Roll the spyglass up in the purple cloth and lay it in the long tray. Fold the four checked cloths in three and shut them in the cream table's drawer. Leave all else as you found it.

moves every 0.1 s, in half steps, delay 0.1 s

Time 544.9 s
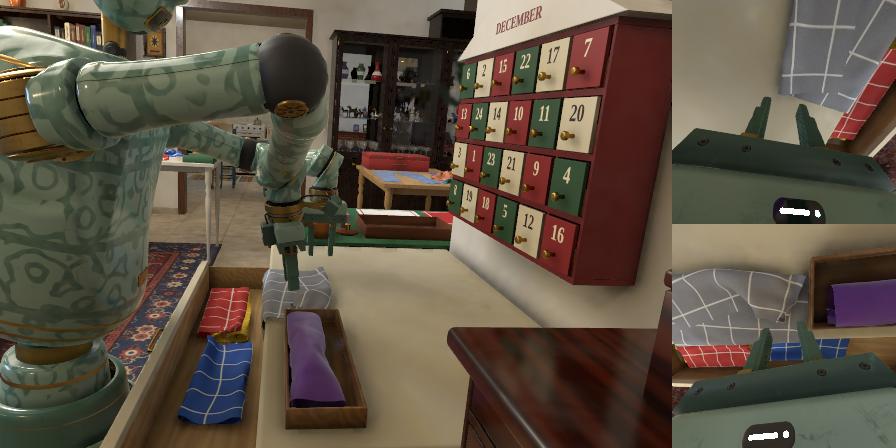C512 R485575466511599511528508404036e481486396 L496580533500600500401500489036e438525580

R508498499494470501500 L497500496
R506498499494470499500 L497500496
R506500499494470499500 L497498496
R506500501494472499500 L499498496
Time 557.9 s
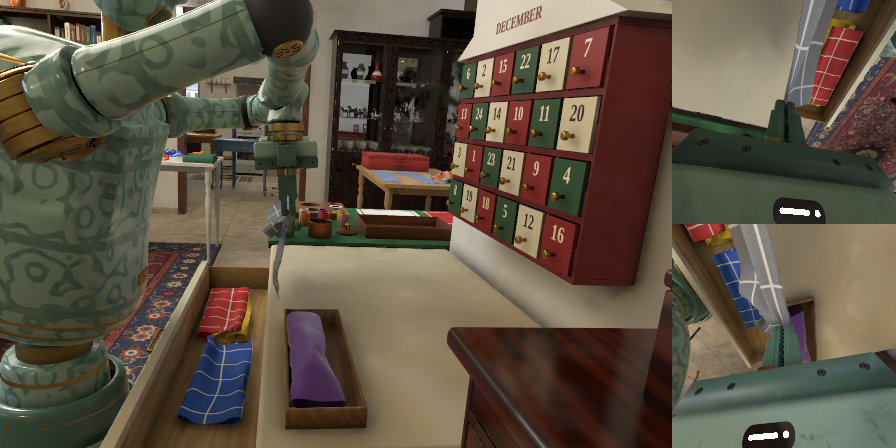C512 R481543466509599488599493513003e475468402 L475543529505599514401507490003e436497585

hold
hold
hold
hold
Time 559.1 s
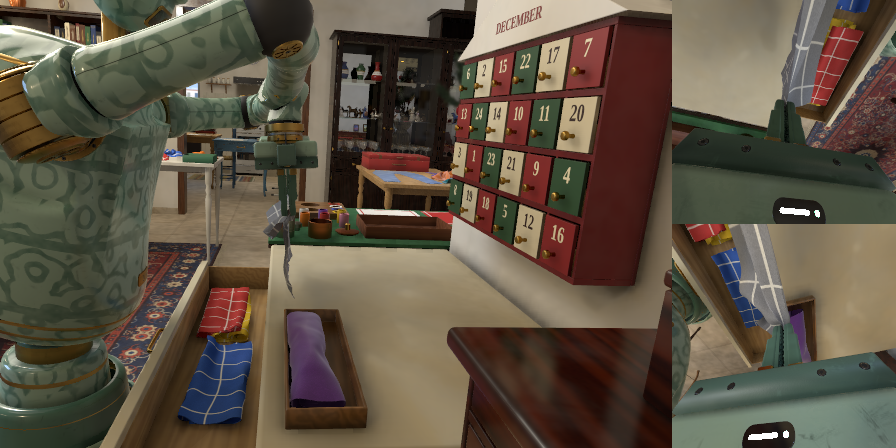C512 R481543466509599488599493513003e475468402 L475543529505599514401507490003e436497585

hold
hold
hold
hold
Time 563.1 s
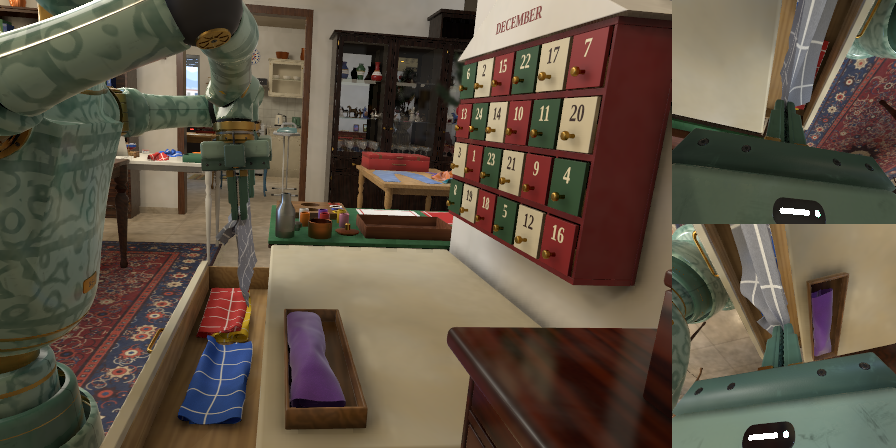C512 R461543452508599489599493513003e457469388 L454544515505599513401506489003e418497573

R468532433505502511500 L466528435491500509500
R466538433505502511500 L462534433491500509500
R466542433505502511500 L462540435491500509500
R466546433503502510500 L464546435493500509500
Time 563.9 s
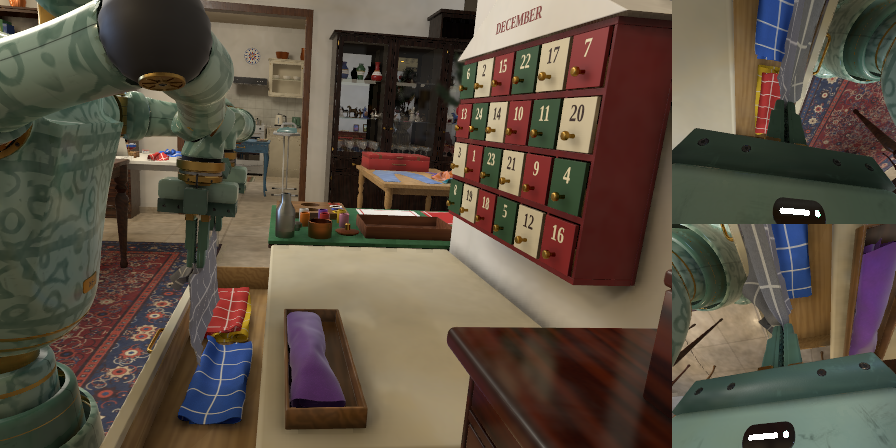C512 R449558427494600497599506512003e455482359 L441559490494600503401494489003e432507560

R469554474501502508500 L469552476495500505500
R472552486 L471550488496498503500
R476548495 L478546495
R484544498 L484542498500500500500
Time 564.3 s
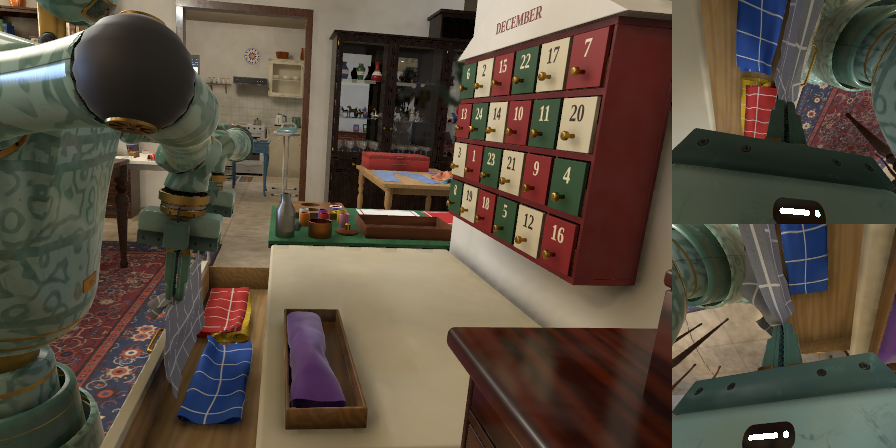C512 R442570421489599499599511511003e455493354 L435571484490599498401490488003e432519557

R496538497500500498500 L496536499502500498500
R506532499501500494500 L506530499501500494500
R514528500501500490500 L514526502501500492500
R518526502500500488500 L518524502502500488500
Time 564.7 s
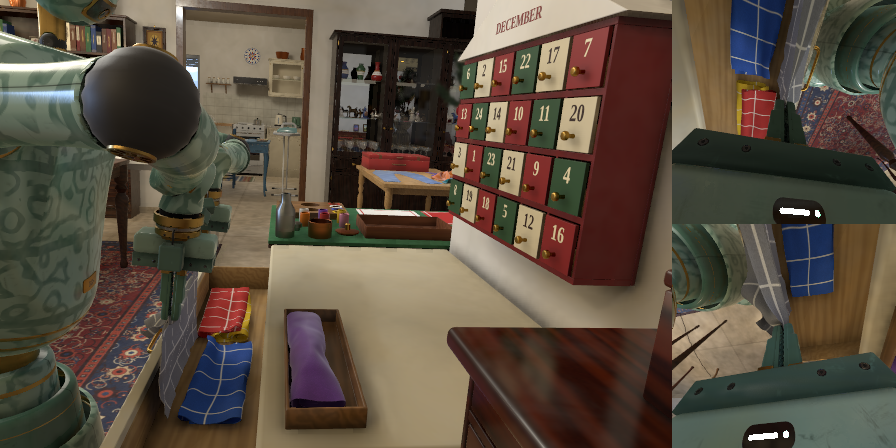C512 R443577421492600499599508511003e455498354 L435578484492600499401492489003e431524556

R522524501500500486500 L524524503502500486500
R528524502502500482500 L528524504502500482500e490530497
R528526502503500480500 L528524504505500480500e490532497
R528526502501500480500 L528524504505500480500
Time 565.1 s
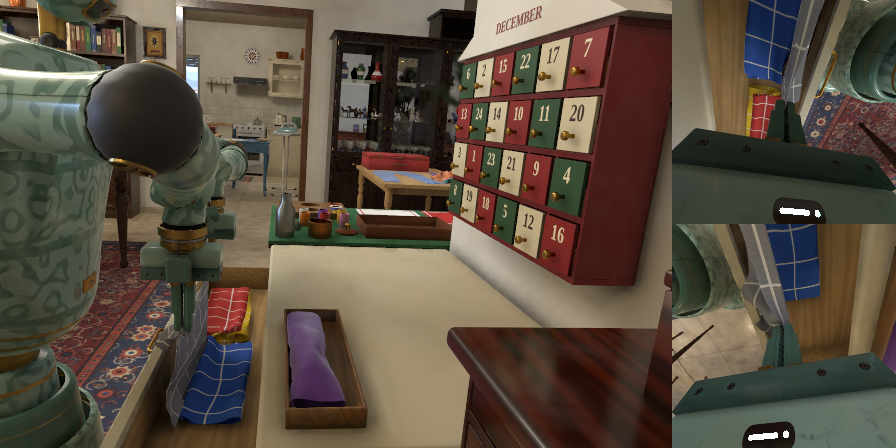C512 R448581422503600501599497511003e456501354 L441582485503600500401503489003e430528556

R528528502499500478500 L528526504507500479500
R526530501497500475500 L526528503509500477500
R526532501497500473500 L526530503509502475500
R526532501497500473500 L526530503509502475500
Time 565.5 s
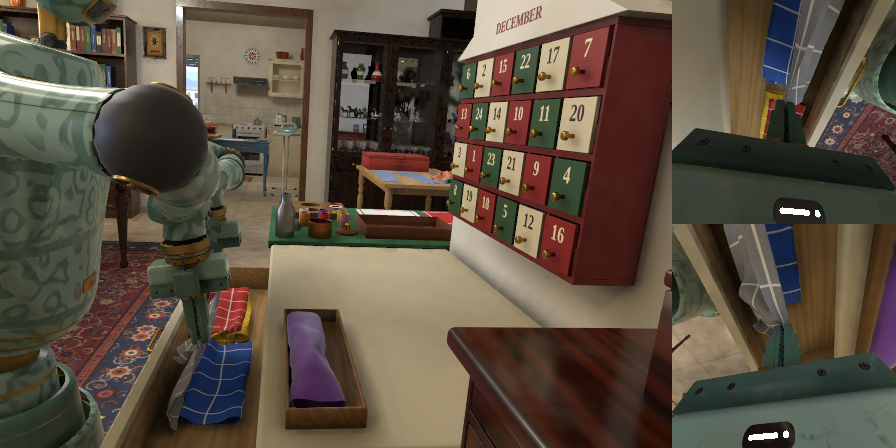C512 R455586422518598500598482512003e457506357 L447587486518598504402518489003e429532555

R524532501496498471500 L526530503510500473500
R524532501496498471500 L526530503510500471500
R524532501496498469500 L524530503510502471500
R524530501496498469500 L524528503512502471500
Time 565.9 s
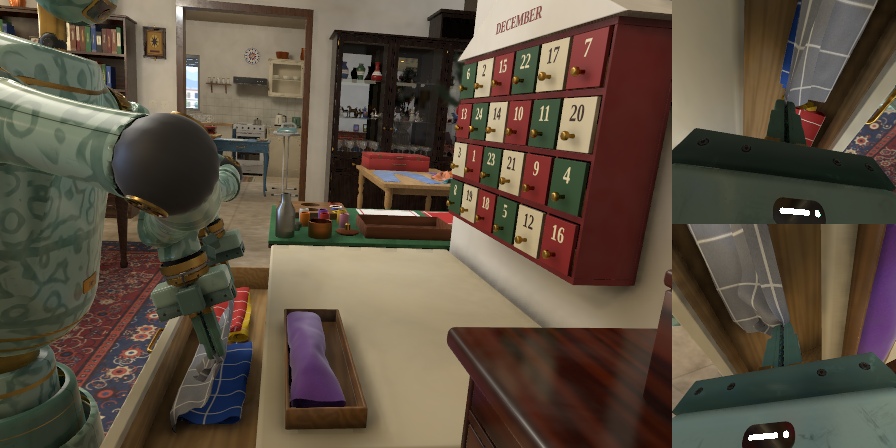C512 R461592423537593498592463513003e458512362 L454593487536593510407537492003e427539552

R522528501496498469500 L524526503512502471500
R520526501498498471500 L520526503510502473500
R512520500497498477500 L514520504507502479500
R506514499498500486500 L506512503506502487500
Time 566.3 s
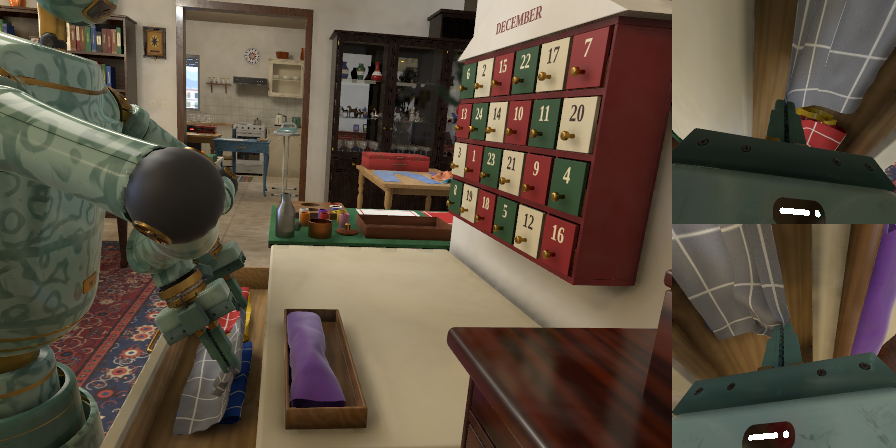C512 R466597423554584497584447516003e459518365 L459598487551584515415553496003e425543550

R500508498499500492500 L500506500505500493500
L498504500503500496500
hold
hold
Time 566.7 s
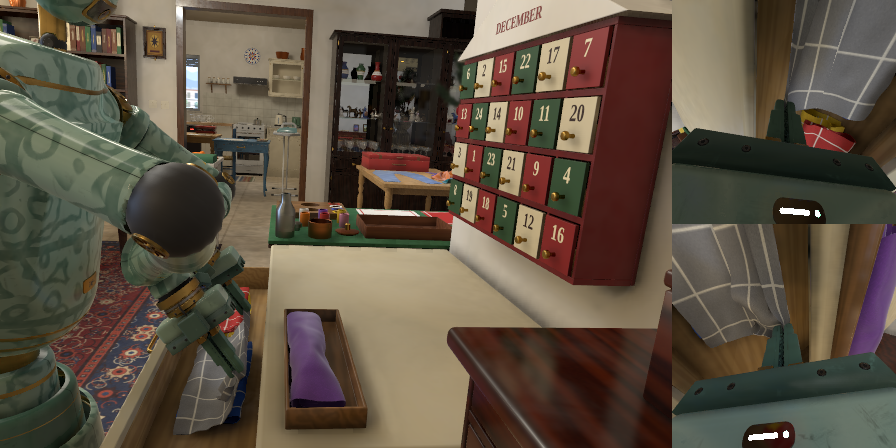C512 R467598423559580498580442517003e458521366 L460600487557580516419558498003e424545550

R496504497
hold
R492506497498502498500 L494504499502500498500
R488508496499502496500e495518495 L490504501503500496500
R482512496499500492500e487532492 L484506500503500492500
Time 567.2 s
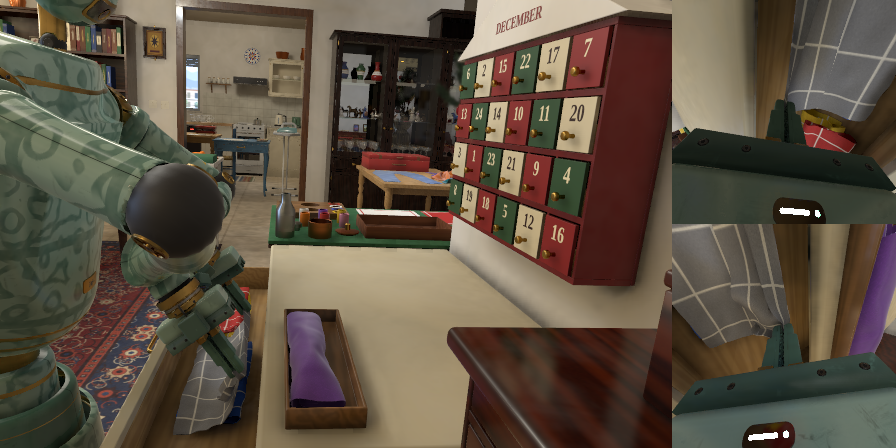C512 R467599424560580497579441516003e458523366 L460600487558580516419559498003e424545550

R478516495501498490500e485538492 L478506497501500490500
R474514495502500488500 L474506497502500488500
R472512494499500490500 L472508498503502490500
R469510494 L470506496
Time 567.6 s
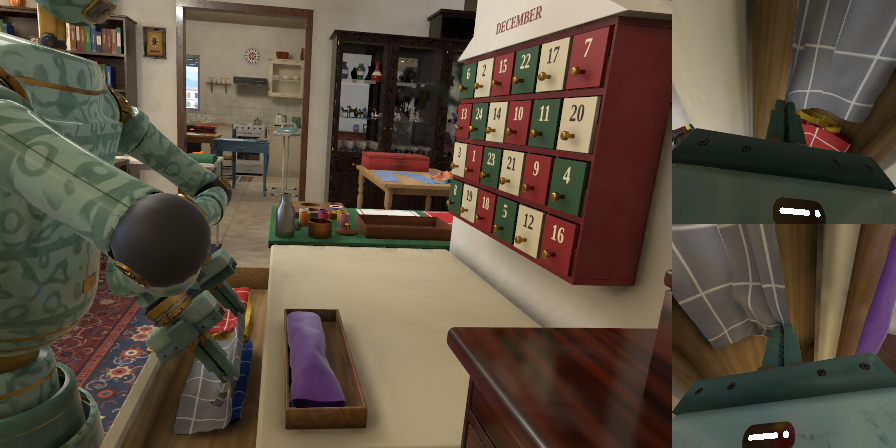C512 R464601423566575499575435516003e454531365 L456601487563576516424564499003e421549549

R467508494500500500500 L468506496502500500500
R467506494500502502500 L468504496500498502500
R467506494497502504500 L468504496499498504500
R474506495 L474504499
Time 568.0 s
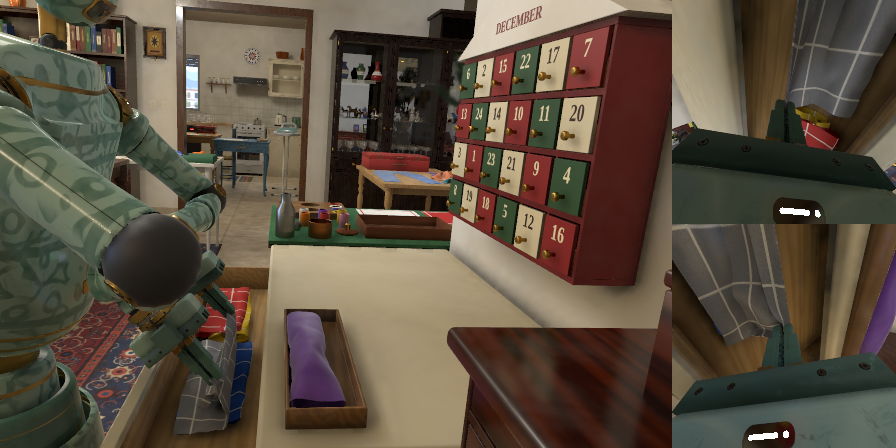C512 R458602422566575499574435516003e453535365 L451601486564575516424565499003e418553549

R480506495 L482504500
hold
L494502499
hold
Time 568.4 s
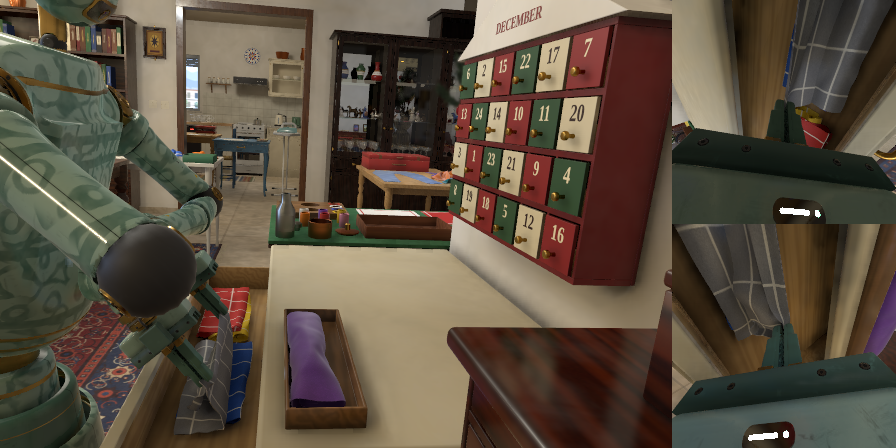C512 R456602422565576498575436517003e452537365 L448601486563576516423564499003e417554548

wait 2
R496496497 L498498500502500498500
R502490498497500496500 L502494500503500496500
R508482499495500489500e511482509 L510488503503500492500
R514476500494500485500 L518482504506502487500
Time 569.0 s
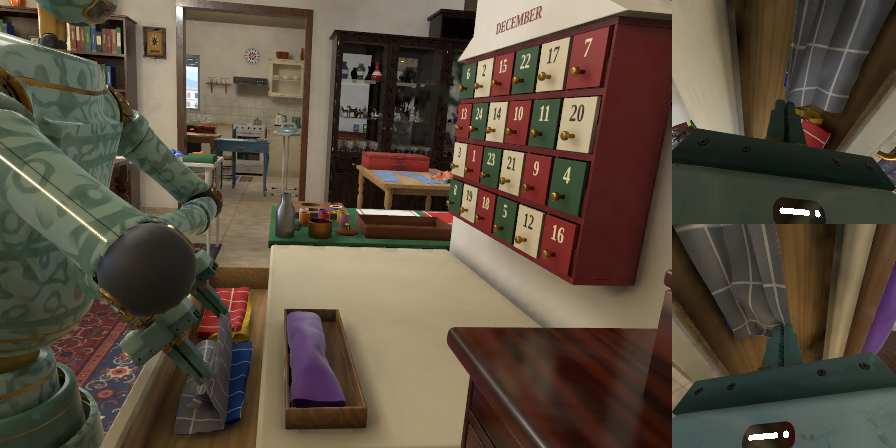C512 R456601422566575498574435517003e452536364 L449601486564575516424565499003e417554548

R520480501492498481500 L522484505507502481500
R524488501493496477500 L524490503505502478500
R526494501493496473500 L528496504505502474500e527476497
R526496501491496473500 L530496504505504474500e529476498
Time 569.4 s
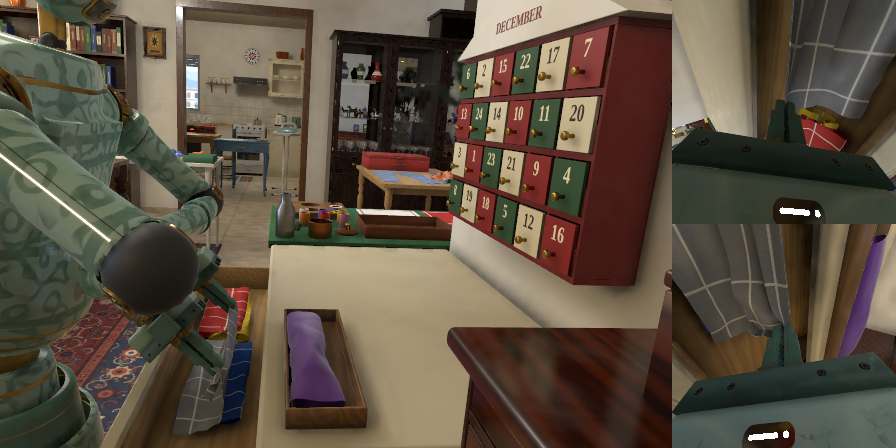C512 R462596423577564497563426522003e452537366 L454598487574565517434575503003e418553548

R526496499491496473500e502504512 L529496506505504474500e527478497
R526496499493496475500e499504504 L528496506503502476500e525480497
R518498498495496479500e500500502 L520496503503502480500
R510500499496498487500e503496504 L512498502502502486500
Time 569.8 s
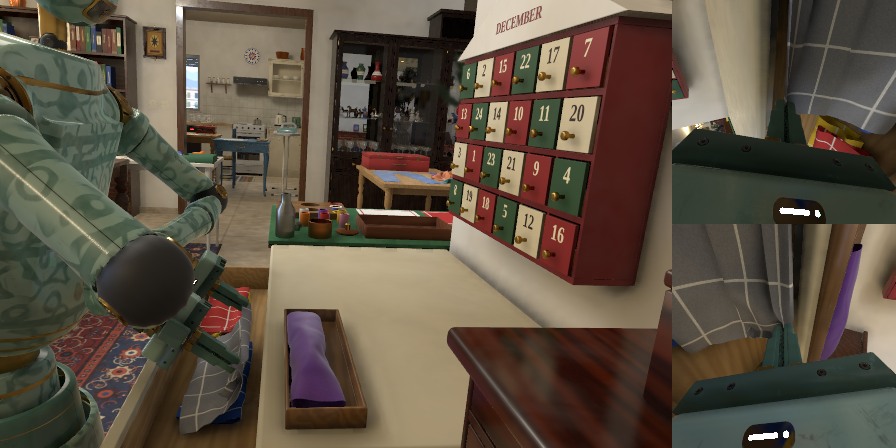C512 R469595423587549497548417528003e450541366 L461596488585551516448585506003e421551547

R502502498499500494500
hold
L498502500
hold
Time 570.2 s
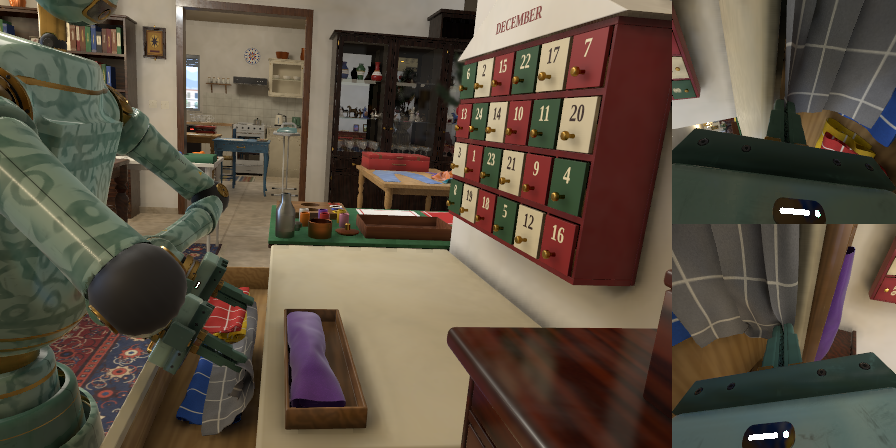C512 R470595423589546498544415529003e449542366 L462596488587547516452587507003e421551547

hold
hold
hold
hold
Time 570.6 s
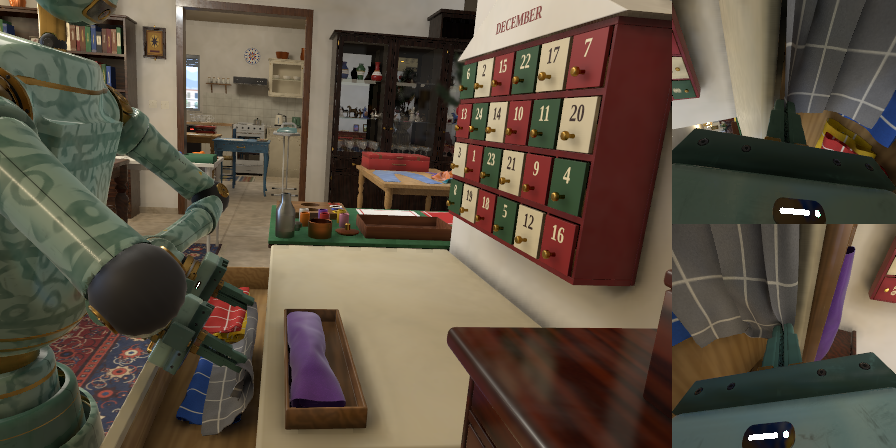C512 R470595423589546498544415529003e449542366 L463596488587547516452587507003e421551547

R500506498 L500506502
R502510498498500498500 L504510503502500498500
R506514499 L506514501
R506520499500500498500e511490511 L508518501501500496500
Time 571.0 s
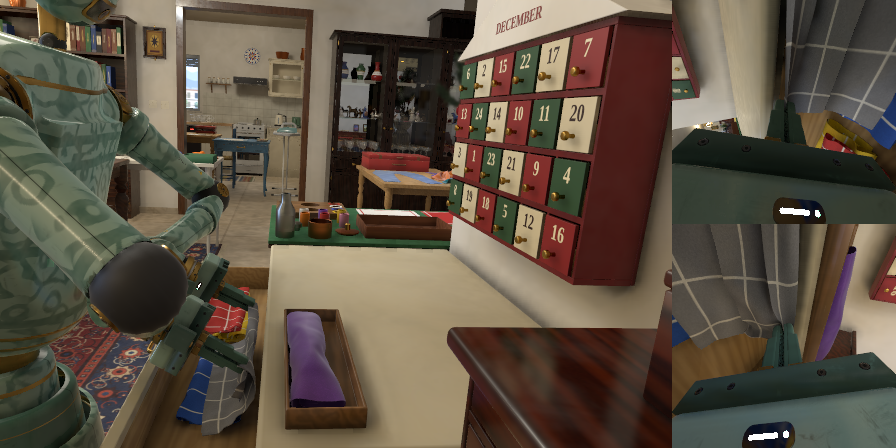C512 R471596423589545498543415530003e449542366 L463597488587546516452588507003e421550547

R506520499501500496500e505496509 L506520503
R500518498e503498506 L502518502501500496500
R494514497 L496512499502500500500
R486510496 L488508498
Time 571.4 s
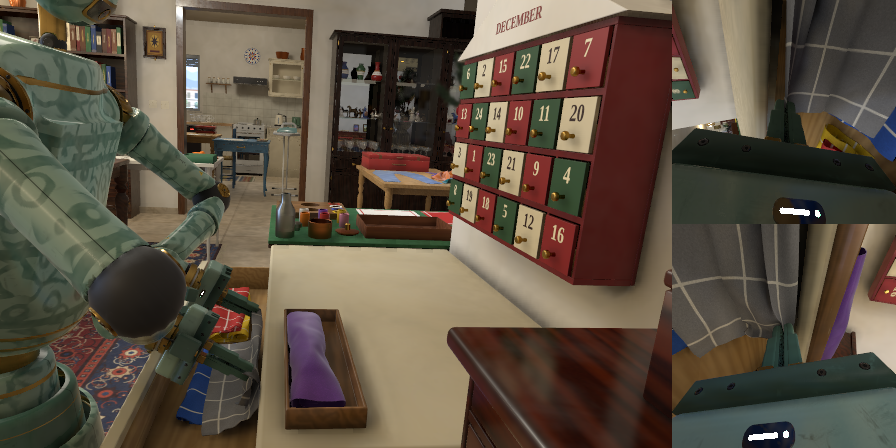C512 R473599424590543498541414530003e448544366 L465601488588544516455589507003e422551546

R478508495499502504500 L480506497499498504500
R472508494499502506500 L474508499499498504500
R471510494499504510500 L472508498499498510500
R472510494500504514500 L474508497498498514500
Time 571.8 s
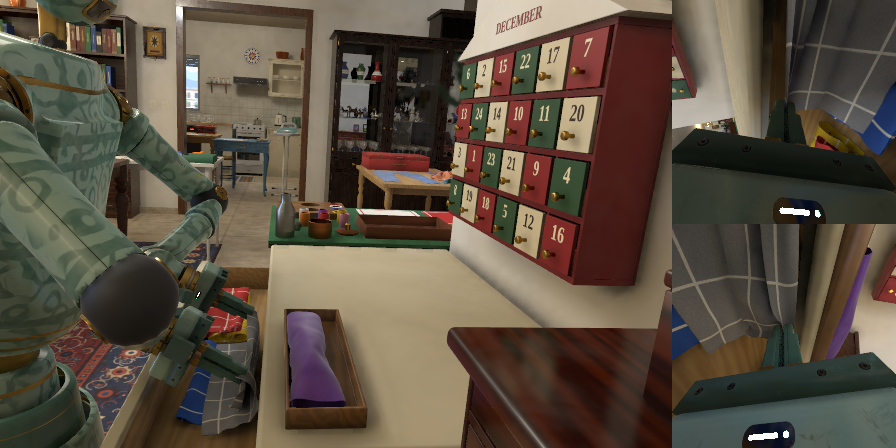C512 R469601423589546498544415529003e446546365 L461602488587547516452587506003e420553546

R474510495500504516500 L474510497498498516500
R474510495502504516500 L474510497498498516500
R478510495500504512500 L480508499498498512500
R484508498501504508500 L486506500499498508500
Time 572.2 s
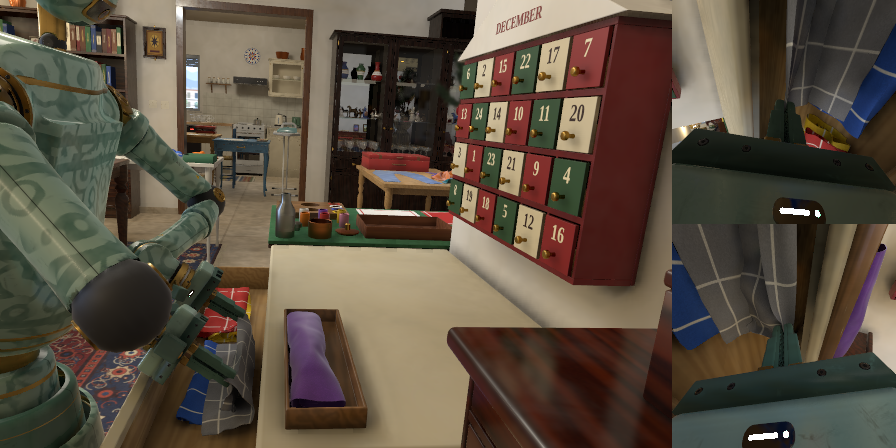C512 R465602423583555496554420527003e445546364 L457603487581556516442582504003e418553547

hold
hold
R494502497
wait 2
R494508497499502504500 L494506499499500504500e520482499
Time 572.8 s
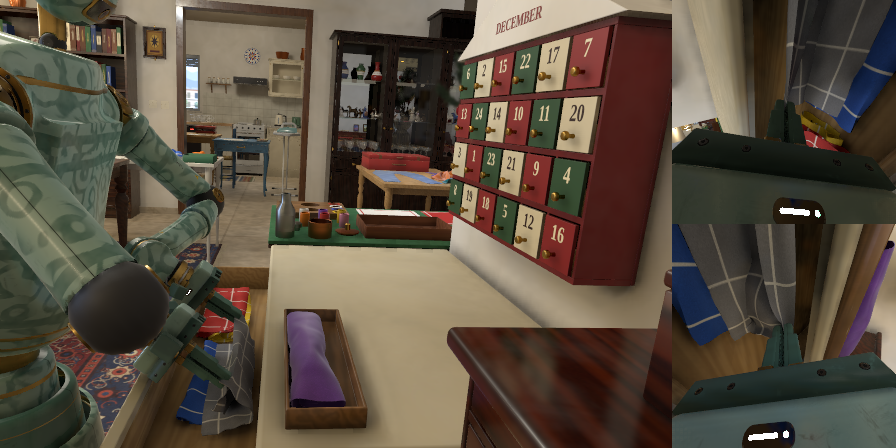C512 R464602423582557496556421526003e445547364 L456603487580558516440580503003e418553547

R494512497499502508500 L490508499499498508500e520482499
R492518497500504516500 L484514498496498516500
R486524496501506522500e525470511 L480518497495498522500
R482526498503506525500 L480522497495498524500
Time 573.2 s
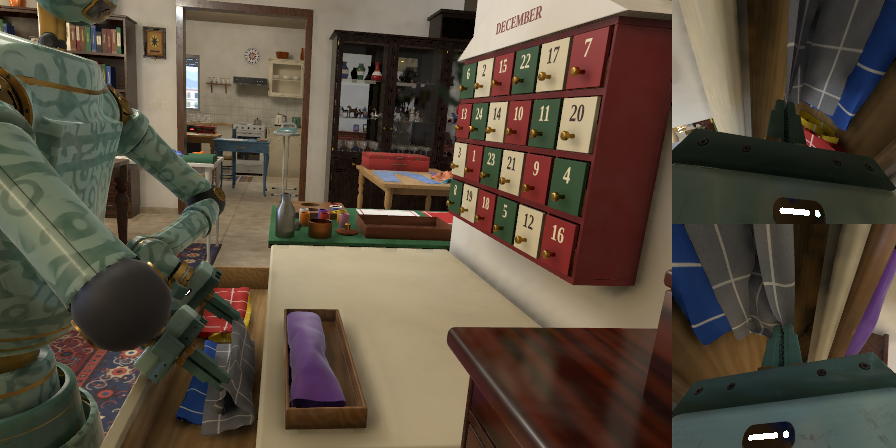C512 R463605423577564495563426525003e447544364 L454605487575565515434576501003e419552548

R482524498505506527500 L480522497495498526500
R478522495505506527500 L482522498492496527500
R478522497505506527500 L482522498492498527500
R480522497506504529500 L486524498493498525500
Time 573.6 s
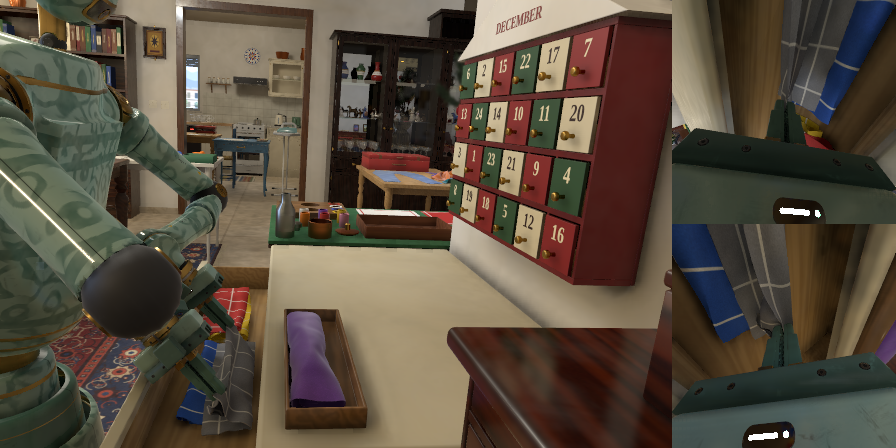C512 R460609422564576495576438520003e449541363 L451609486562578513422562496003e420550549

R482520498506504529500 L486524498493498525500
R484520498505504527500 L488522496493498525500e522472505
R486520496505504525500 L488520496493500523500
R490516497504502519500e511476495 L492516497496500518500
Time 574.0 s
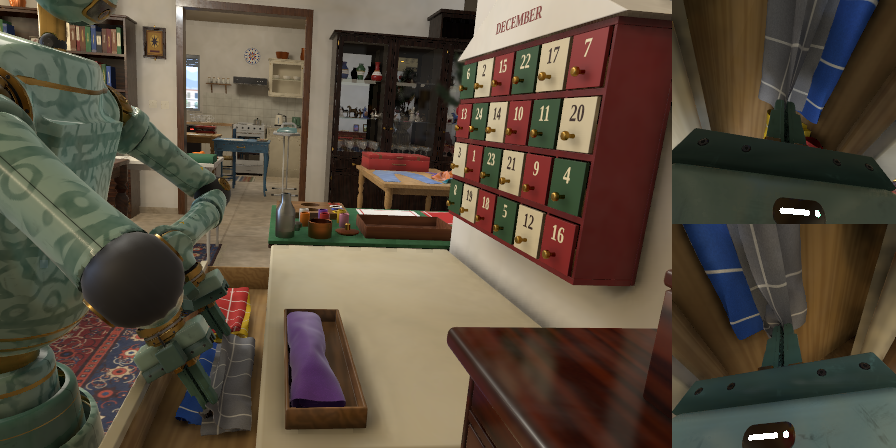C512 R457613422548587497587453515003e450537361 L449614486547588509412547492003e423546550

R492510499502500512500 L494510499496500512500
R494506499501500508500
hold
L496502499500500502500
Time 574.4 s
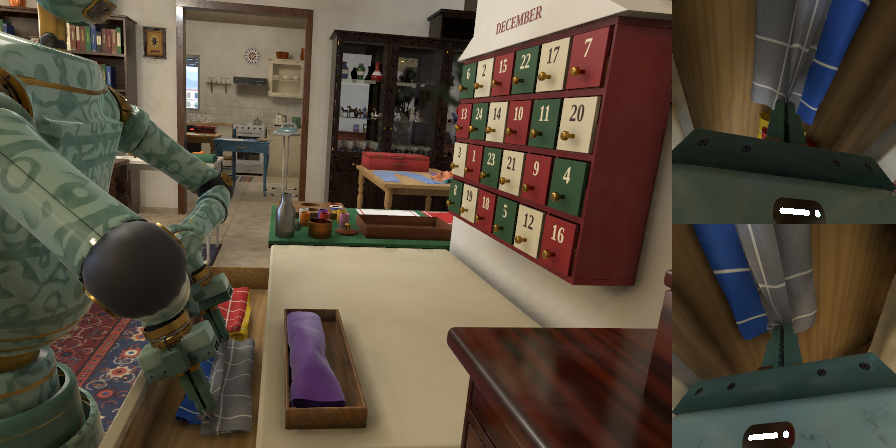C512 R456615422541591499591460513003e451535360 L449616486540591507409541491003e423545551

hold
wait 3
L496502501
hold
hold
